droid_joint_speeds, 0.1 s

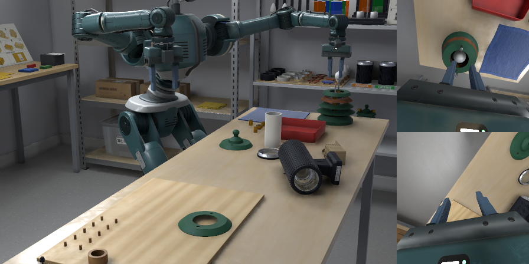R joints 134 67 -125 92 -74 95 -140, 442 -418 1004, 0 0 -100, 32 95 0, 60. L joints 113 56 -114 73 104 -89 125, 525 418 950, 1 -1 -100, -93 -36 0, 31. Torso joints 316. Base. Camera 1707 -1483 1311, -70 67 -27, 69 72 -1

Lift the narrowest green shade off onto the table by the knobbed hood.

[0.00, 0.01, 0.00, 0.01, 0.00, 0.00, 0.00, 0.45, -0.01, 0.01, 0.00, -0.03, -0.02, 0.03, 0.01, 0.72, 0.000, 0.000, 0.000, 0.00]
